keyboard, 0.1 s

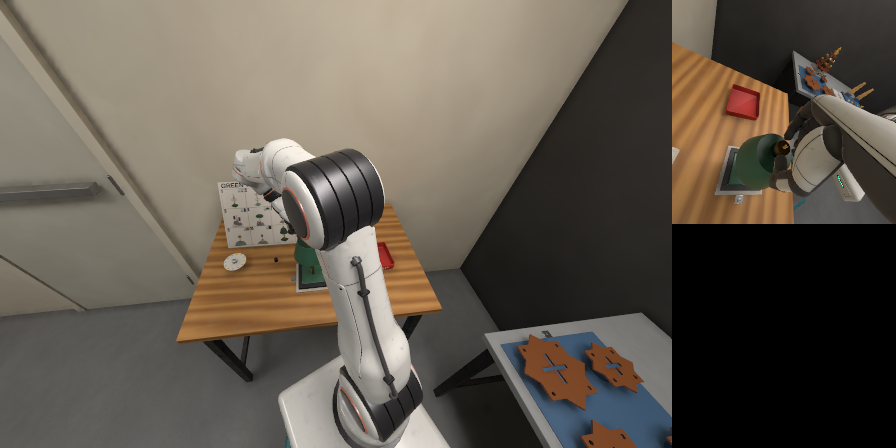R -91 555 529, 0 100 1, 97 0 -24, 19, tips 24 38 155, 24 95 157, 9 62 105, -14 57 94, -30 56 84. Camera 797, 0 68 73, 100 0 0

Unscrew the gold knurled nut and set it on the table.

> a1 r1 e11 x1
